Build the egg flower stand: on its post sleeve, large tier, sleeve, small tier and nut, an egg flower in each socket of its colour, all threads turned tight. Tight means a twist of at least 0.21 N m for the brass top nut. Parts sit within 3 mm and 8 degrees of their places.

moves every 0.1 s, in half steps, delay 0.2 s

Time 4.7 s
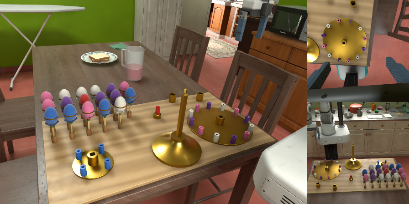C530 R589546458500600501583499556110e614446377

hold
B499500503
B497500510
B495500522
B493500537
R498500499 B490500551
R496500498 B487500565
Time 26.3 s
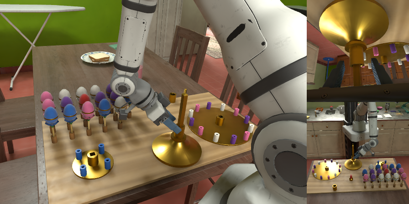C530 R523604400569571516479499598052e506478363

R500494558
R515508554
R527518554
R541524564
R558528576
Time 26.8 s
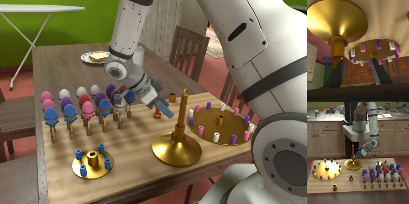C530 R520600412569571515479499598052e508477364

R571526579
R587524572
R597520564
R603516553
R607510544
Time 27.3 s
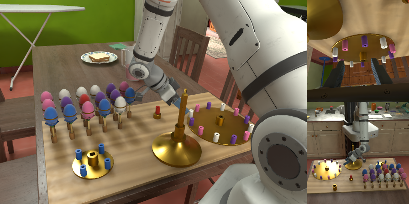C530 R538606430569571515479499598052e517485376

R611508535
R614508527
R610516521
R600524520
R570534514
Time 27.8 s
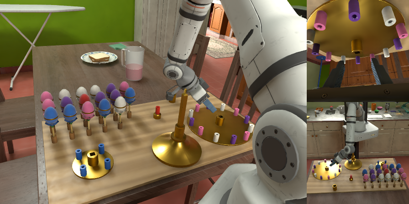C530 R566609440569571515479499598052e534487384

R536536506
R510524502
R502508501
hold
hold
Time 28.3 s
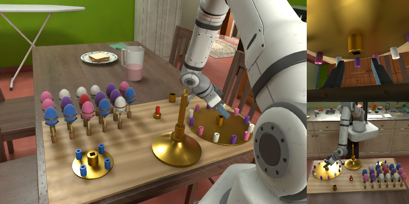C530 R578616443569571515479499598052e543493389

R501520498
R501542498
R501554498
R500548500
R498528499
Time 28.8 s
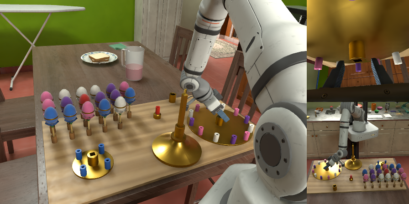C530 R578622442569571515479499598052e543496391

hold
R500500500
R500500500500502500460
R502500501499502502460
R500500500500500500460
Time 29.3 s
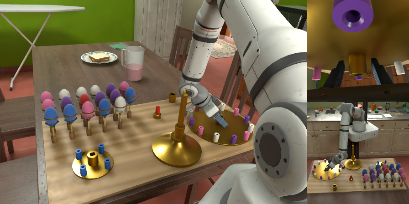C530 R578627442569571515479499598052e543501393

hold
R500500500500500500460
R500498500500500500467
hold
hold
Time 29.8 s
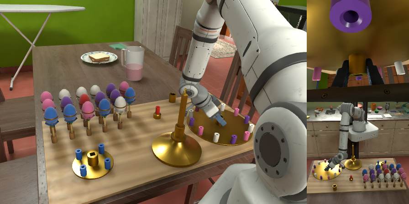C530 R578627442569571515479499598032e543501393

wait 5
R500496500
hold
hold
R500474500
R500448500
R499412497
R496388494
R492374494
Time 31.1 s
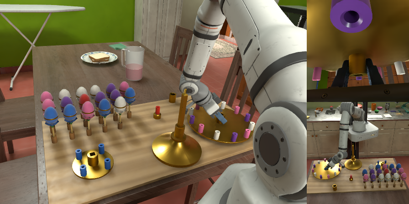C530 R578623442569571515479499598032e543498392

R489374491
R483378482
R479380478
R470384468
R462390461
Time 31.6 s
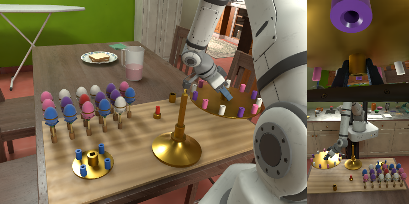C530 R576594440569571515479499598032e543476377

R451404450
R444418442501498498500
R447444446
R454464453
R454478453
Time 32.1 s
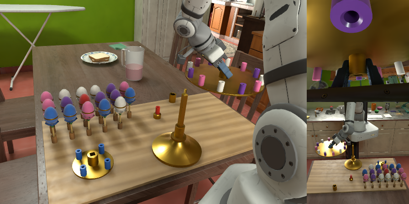C530 R566569430569571516479499598032e541460358

R446480447
R432480435
R421482429
R423490436
R433496448
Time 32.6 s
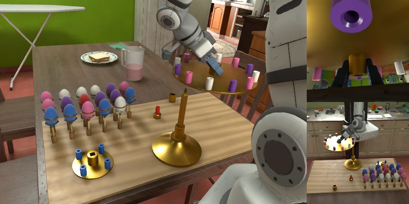C530 R552563416569570516478499598032e536454346

R442504461
R446508467
R453510472
R463510478
R479506487
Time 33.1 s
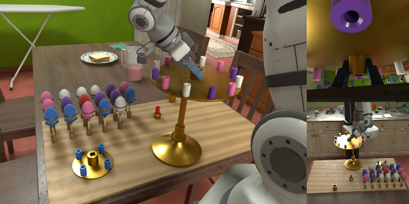C530 R536563403569571516479499598032e530453340

hold
hold
hold
hold
R501510498
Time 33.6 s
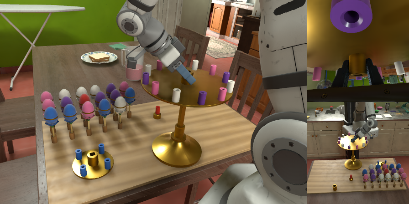C530 R531565401569571516478499598032e527454340

R501524498502498501500
R501532498
R500530500
R498530499
R500534500
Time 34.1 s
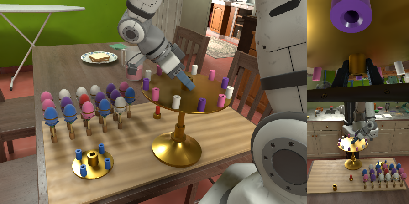C530 R531570400569571517478498597032e525455342

R498550499
R501568498
R500580500
R500582500
R500576500
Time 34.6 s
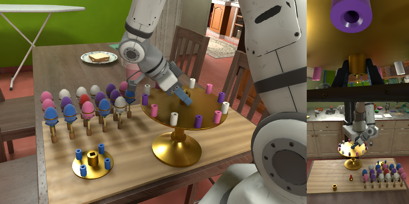C530 R531584401569571517478498597032e520461350

R500564500
R500546500
R501532498500500500521
R501514498
hold
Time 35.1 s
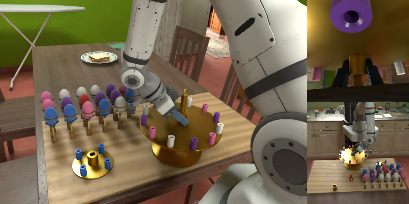C530 R531601401569571517478498597032e512473361

hold
R500500500
hold
hold
hold
R486484497
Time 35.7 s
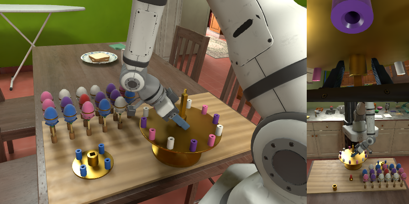C530 R531602400569571517478498597053e511474362

R470468494
R449448498499500502500
R442438511498500504500
R451446545498498510500
R473466577497498514500
R493490601496498520500
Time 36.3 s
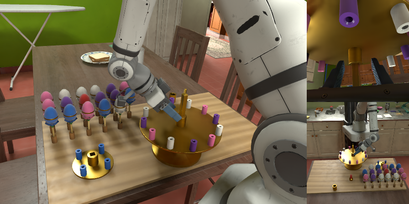C530 R522593401568572517478499597053e511469356

R505502608495496524500
R511506610494494526500
R513506611493494527500
R513506611493496527500
R513506611494496526500
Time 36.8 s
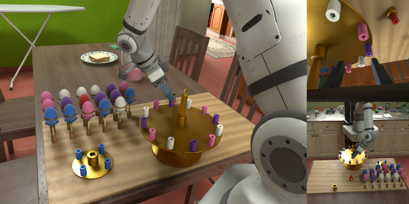C530 R520589424554583515475499597053e519470363

R513504611494496526500
R513504609493496527500
R516500608493496527500
R518498603494494526500
R516498587495496522500
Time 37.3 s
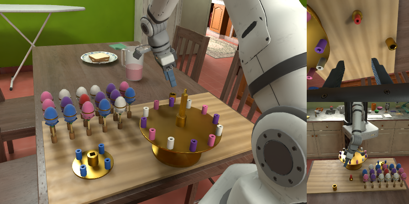C530 R523591453533594510472499596053e528479376

R515498569495496517500
R513502557497498514500
R514512555497498514500
R515544554495498517500
R514576551494496519500
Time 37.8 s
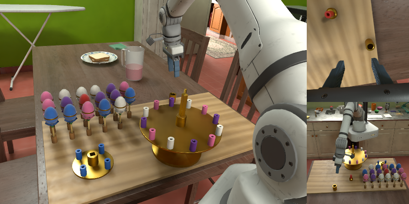C530 R527590474516599506469499595053e536492388

R511598537495496517500
R503600523497498514500
R501582509
R501560503
R500530500
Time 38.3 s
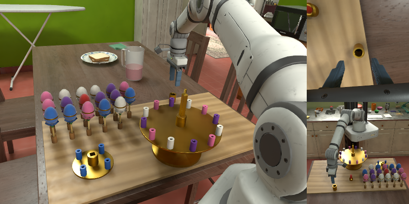C530 R530609484501600501467499594053e541514398

hold
hold
hold
R500518500499500502500
R501538498
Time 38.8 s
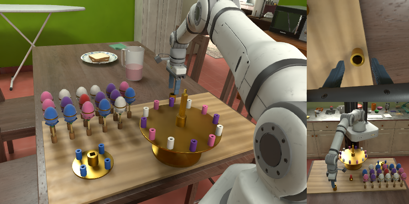C530 R530617485501600501467499594053e541520400

R501552498
R500544500
R500526500
hold
R500500500
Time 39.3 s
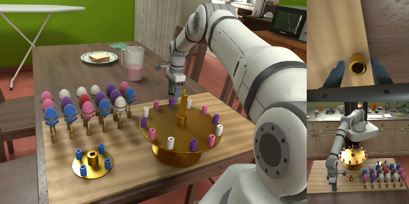C530 R530626484500600501467499594053e541526401

R500500500500498500460
R500500500498498499460
R500498500500500500460
R500498500500502500460
R500498500500500500460
hold
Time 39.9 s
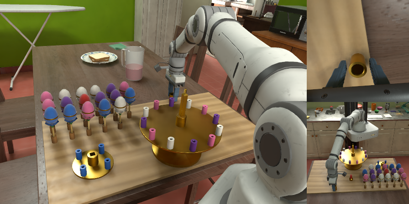C530 R530627484500600500467500594040e541527401

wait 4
R500502500
hold
hold
R500488500
R500474496
R498450478
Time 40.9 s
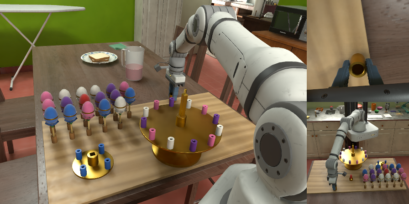C530 R530626484500600501467500594031e541527401

R497438455500496500500
R495430438500492500500
R494436430500490500500
R495450439500490500500
R496460451498490499500
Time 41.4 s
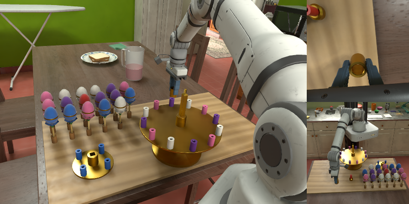C530 R529613475500600501463499593031e541510397

R497458445498488499500
R497446429500484500500
R497434412500482500500
R498430406498482499500
R498430406497480501500
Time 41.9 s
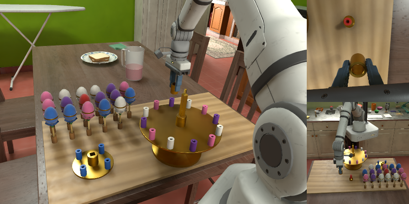C530 R528601459500600501453499588031e540489386

R499430407499480502500
R502430406500480500500
R502430406498480499500
R500430405498478499500
R502432406498480499500
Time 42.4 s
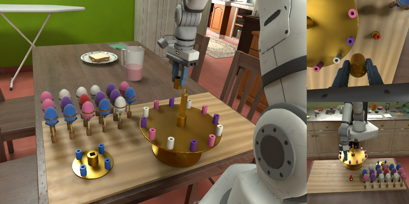C530 R528584435500600502439499579031e542467367

R503432404498480499500
R502434406498482499500
R503440408500486500500
R503454415500492500500
R502480438
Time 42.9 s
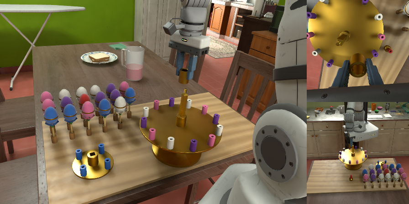C530 R528567411500600501426499567031e544451342

R500504463497498501500
R501510487
hold
hold
R500500500
